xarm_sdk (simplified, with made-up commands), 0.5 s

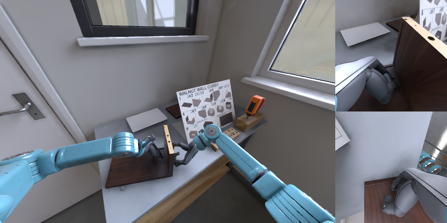R 486 124 833, -7 98 -17, -63 -17 -76, 12, tips 18 28 106, 17 67 107, 6 43 74. L 462 158 818, 5 -67 -74, -79 -47 38, 0, tips 21 -44 80, 17 -47 124, 6 -43 74. Base. Head 19 36. Camera 181 29 1306, 77 27 -58, 33 -95 0
right.set_servo_cartesian([486.0, 124.3, 833.1, -102.5, 39.3, -4.0])
right.set_gripper_position(110)
right.move_thumb(17.8, 27.7, 106.2)
right.move_index(17.3, 66.8, 107.2)
right.move_middle(6.2, 43.3, 74.3)
left.set_servo_cartesian([462.0, 158.0, 818.2, 152.6, -33.8, -43.2])
left.set_gripper_position(0)
left.move_thumb(21.3, -43.8, 80.3)
left.move_index(17.3, -47.0, 124.3)
left.move_middle(6.4, -43.3, 74.5)
base.move(0.0, 0.0, 0.0)
head.move(19.0, 35.6)

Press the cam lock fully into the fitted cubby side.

right.set_servo_cartesian([486.1, 124.2, 833.0, -102.4, 39.3, -3.9])
right.move_thumb(17.8, 27.6, 106.2)
right.move_index(17.2, 66.8, 107.2)
right.move_middle(6.2, 43.4, 74.3)
left.set_servo_cartesian([456.7, 145.3, 800.5, 152.8, -33.9, -43.3])
left.move_thumb(21.9, -44.5, 80.9)
left.move_index(17.1, -47.2, 124.6)
left.move_middle(6.2, -43.2, 74.7)
base.move(-0.1, 0.1, 0.0)
head.move(18.9, 35.6)
